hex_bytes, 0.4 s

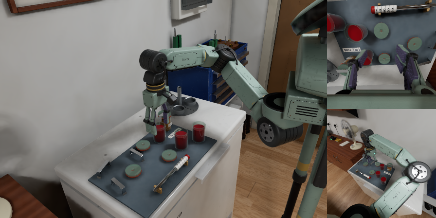R -46 510 778, 1 100 0, -65 1 -76, 70. Base. Camera 659, -3 50 87, 100 6 0

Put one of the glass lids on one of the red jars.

7C1C14A4180B8009CF6A8800800800
